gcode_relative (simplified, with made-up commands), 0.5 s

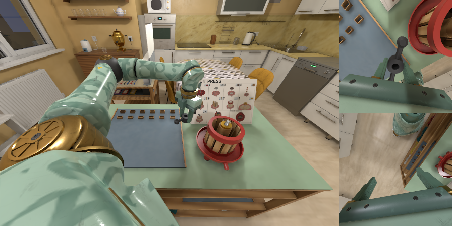R 390 -271 379, 0 0 -100, 0 100 0, 110. L 450 322 203, -1 0 -100, -1 -100 0, 40. Base. Head 50 40. Camera 133 65 564, 49 59 -64, 76 -64 0

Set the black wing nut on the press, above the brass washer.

T2 G91 G1 X76.2 Y-78.0 Z36.5 A0.1 B-0.3 C-13.7 S29.3
